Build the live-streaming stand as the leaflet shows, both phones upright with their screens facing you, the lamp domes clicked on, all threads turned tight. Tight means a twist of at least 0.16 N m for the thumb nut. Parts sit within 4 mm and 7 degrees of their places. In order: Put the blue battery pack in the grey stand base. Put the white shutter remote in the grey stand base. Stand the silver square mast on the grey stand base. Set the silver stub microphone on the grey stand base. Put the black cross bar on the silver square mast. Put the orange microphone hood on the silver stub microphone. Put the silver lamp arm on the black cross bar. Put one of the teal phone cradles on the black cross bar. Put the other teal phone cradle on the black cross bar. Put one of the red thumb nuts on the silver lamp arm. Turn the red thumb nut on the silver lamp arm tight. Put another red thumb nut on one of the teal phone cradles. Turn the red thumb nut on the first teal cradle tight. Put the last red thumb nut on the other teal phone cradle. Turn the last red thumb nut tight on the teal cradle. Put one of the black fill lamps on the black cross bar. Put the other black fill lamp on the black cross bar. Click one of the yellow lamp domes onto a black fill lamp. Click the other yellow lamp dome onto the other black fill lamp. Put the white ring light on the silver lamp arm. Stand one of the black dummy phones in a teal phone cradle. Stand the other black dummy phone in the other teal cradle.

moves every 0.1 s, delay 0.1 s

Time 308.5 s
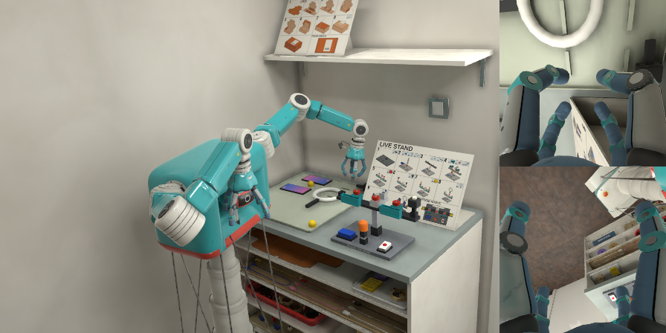C519 R480646571500600500554500584126t500427623i572500623m500572623r428500623e443622518 L596705768482598500500500600043t500528623i528500623m500472623r471500623e540621769

L527521525504458491500
L529519521503463492500e521521487
L528518517502470493500
L521516511502478495500
L515511506501486496500
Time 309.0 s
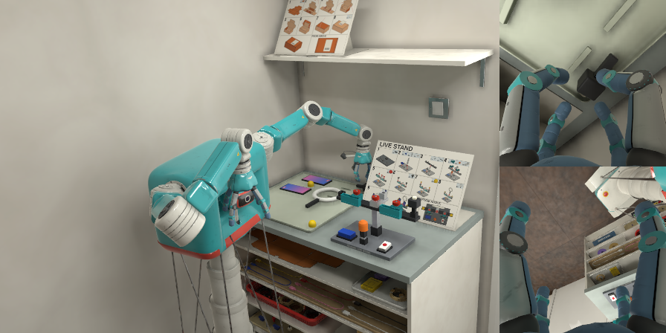C519 R480646571500600500554500584126t500427623i572500623m500572623r428500623e443622518 L611717781498600498433500574043t500528623i528500623m500472623r471500623e550630762

L507505503
L502501501500498499500
hold
hold
L498500500
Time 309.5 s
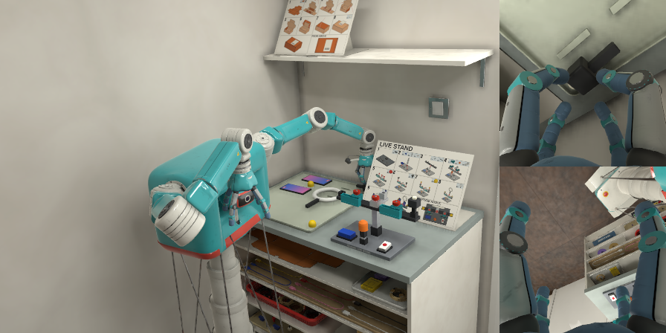C519 R480646571500600500554500584126t500427623i572500623m500572623r428500623e443622518 L615720783501600498424502565043t500528623i528500623m500472623r471500623e554635759

L498503499
L498506499
L499509500
L499508500
L499505500
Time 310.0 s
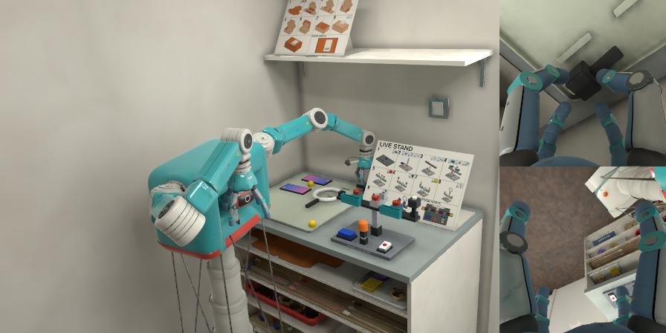C519 R480646571500600500554500584126t500427623i572500623m500572623r428500623e443622518 L615723782502600498424502565043t500528623i528500623m500472623r471500623e554636759

L500502500
hold
hold
hold
Lt500496500i495500500m500505500r505500500
hold
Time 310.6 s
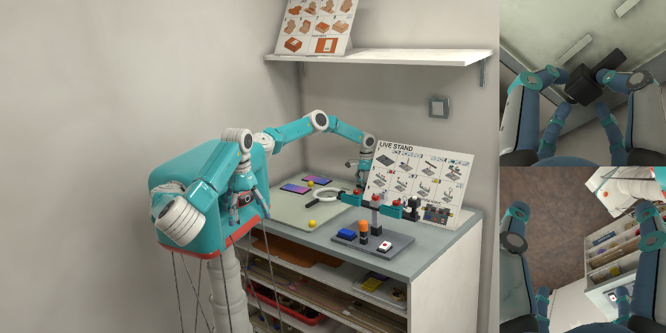C519 R480646571500600500554500584126t500427623i572500623m500572623r428500623e443622518 L615725782501600498424502565043t500528623i528500623m500472623r471500623e554638759

Lt500496500i495500500r505500500
Lt500496500i495500500m500505500r505500500
Lt500496500i495500500m500505500r505500500
Lt500496500i494500500m500505500r505500500
Lt500498500i499500499m500505500r500500499
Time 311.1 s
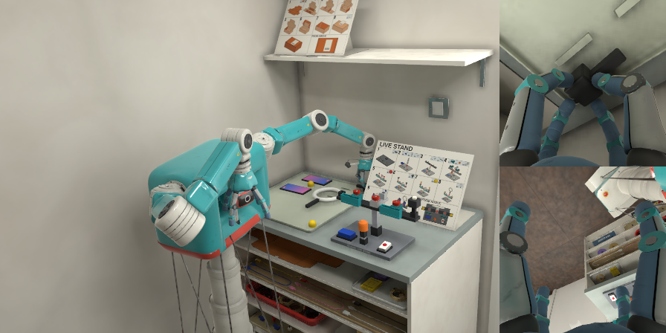C519 R480646571500600500554500584126t500427623i572500623m500572623r428500623e443622518 L615725782501600498424502565030t500522623i522500624m500479623r477500624e554638759

L499499500t500501500i500500499m500505500r500500499
Lt500496499i491500497m500506498r508500497
Lt500487494i479500490m500517491r521500491
Lt500479489i469500482m500526483r531500483
Lt500477487i467500479m500529480r533500480
L499497500t500478488
L499494500m500528481
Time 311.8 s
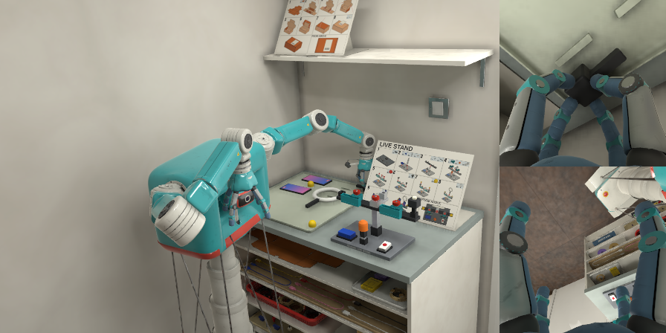C519 R480646571500600500554500584126t500427623i572500623m500572623r428500623e443622518 L615725782501600498424502565024t500520623i520500623m500483622r479500623e554637759

L500488501r531500481
L500483501
L499485500
L499492500
hold
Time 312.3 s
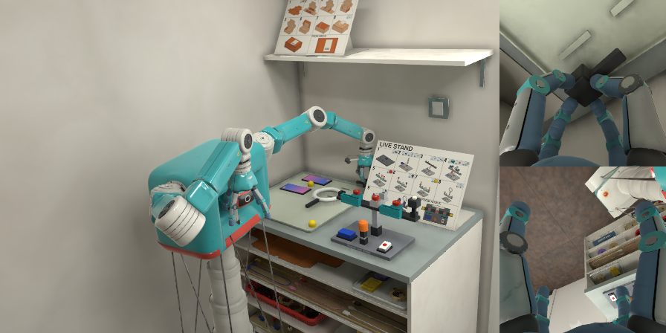C519 R480646571500600500554500584126t500427623i572500623m500572623r428500623e443622518 L615719782502600498424502565024t500520623i520500623m500483622r479500623e553634760

hold
hold
hold
R499497500 L499497500
R499492500e500494500 L500492500e498495502
R499485501e501487500 L500484500e497489503
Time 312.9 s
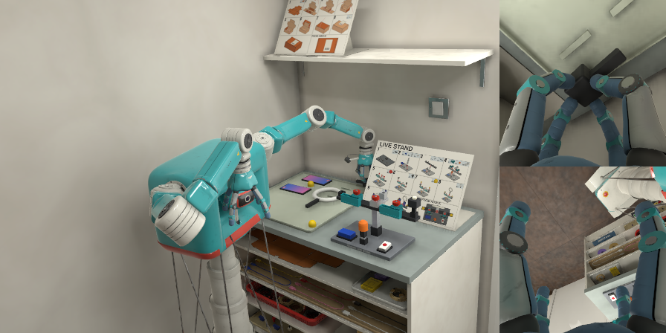C519 R480646571499600500554500584126t500427623i572500623m500572623r428500623e443622518 L615719782501600499424502565024t500520623i520500623m500483622r479500623e553633760

R499479501e500481501 L499478501e497483504
R499475501e500478501 L499474501i468501480r531501481e496480504
R500471500e501476501 L499471501e496478504
R500473500e501477501 L499473500e497478503
R499477500e500479500 L499477500e499481502
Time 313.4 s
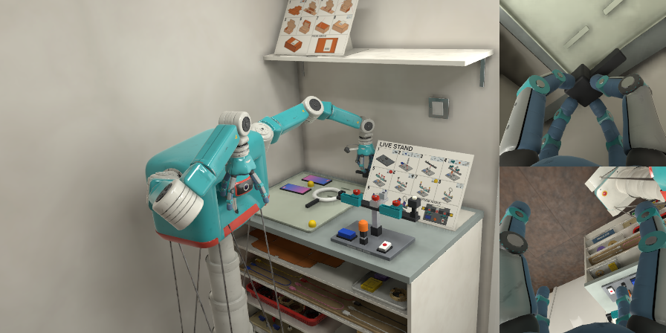C519 R480633571500600500554500584126t500427623i572500623m500572623r428500623e443611519 L615706782502600498424502565024t500520623i520500623m500483622r479500623e551624762

R499478500e499479500 L500478500i468501480r531501481e499481501
R499478500e500479500 L500478500i468501480r531501481e499481501
R499478501e500479500 L500477500t500478487i468501480r531501481e499481501
R499478501e500479500 L499478501i468501480r531501481e499481502
R500477500e500479500 L499478500i468501480r531502481e499481502
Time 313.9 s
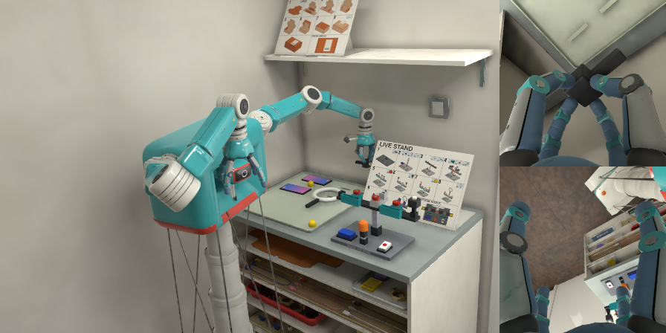C519 R480621571499600500554500584126t500427623i572500623m500572623r428500623e443599519 L615694782502600498424502565024t500520622i520500623m500483622r479500623e550613763

R500480500e500480500 L499480500i468502480r531502481e499482502
R499486500e499484499 L499485500i468502480r531502481e500486501
R499493500 Li468502480r531502481e500493500
Li468502480r531502481
Li468502480r531502481
